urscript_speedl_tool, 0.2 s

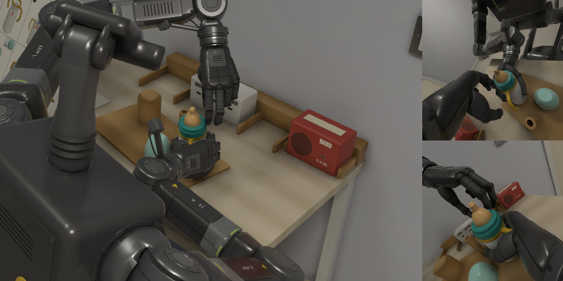R 23 879 1254, -11 30 95, 99 -6 13, 37, tips 12 17 124, 21 69 124, 5 71 125, -12 78 122, -27 80 109. L 56 811 1262, 3 100 0, -20 1 98, 52, tips 15 -13 124, 24 -77 125, 6 -81 125, -10 -40 66, -21 -39 60. Base. Camera 957, 4 57 82, 100 -7 0

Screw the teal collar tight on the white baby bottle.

speedl(in_tool([0.000, 0.000, 0.000, 0.00, 0.00, 0.00]), a=5) # right
rq_move(195) # right
set_thumb([0.000, 0.000, 0.000]) # right
set_index([0.000, 0.000, 0.000]) # right
set_middle([0.000, 0.000, 0.000]) # right
set_ring([0.000, 0.000, 0.000]) # right
set_little([0.000, 0.000, 0.000]) # right
speedl(in_tool([0.000, 0.000, 0.000, 0.00, 0.00, 0.00]), a=5) # left
rq_move(82) # left
set_thumb([0.000, 0.000, 0.000]) # left
set_index([0.001, -0.014, -0.005]) # left
set_middle([0.000, 0.000, 0.000]) # left
set_ring([0.000, 0.000, 0.000]) # left
set_little([0.000, 0.000, 0.000]) # left
set_base([0.000, 0.000, 0.00])
